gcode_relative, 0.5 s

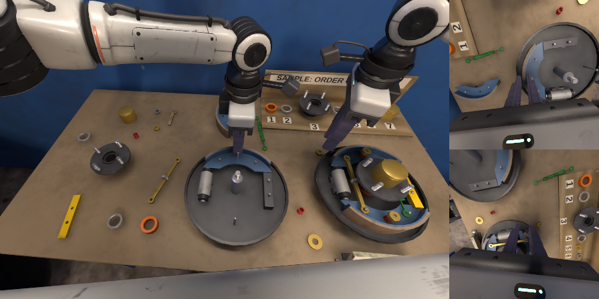R 412 -276 144, 0 0 -100, 89 -45 0, 25. L 446 -62 98, 0 0 -100, -99 14 0, 15. Base. Head -4 54. Camera 144 -6 505, 58 -4 -81, -7 -100 0

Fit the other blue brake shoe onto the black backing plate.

T2 G91 G1 X36.7 Y8.7 Z22.1 A0.6 B-2.6 C-16.6 S26.3
